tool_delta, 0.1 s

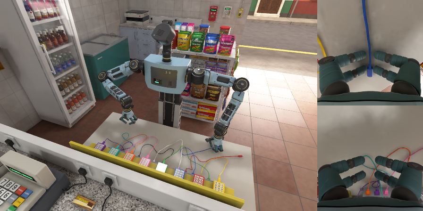R -231 919 974, 0 100 0, 95 0 -33, 18, tips 19 -17 109, 19 17 109, -19 17 109, -19 -17 109. L 418 1022 808, 0 100 -1, -21 1 98, 12, tips 19 14 108, 19 -15 108, -19 -15 108, -19 14 108. Base. Camera 1013, 0 61 80, 100 0 0

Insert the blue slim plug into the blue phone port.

R500501500500500500501t500499500i500500500m500500500r500500500 L499500504500500500493t500496501i500504501m500502501r500498501 B500500500
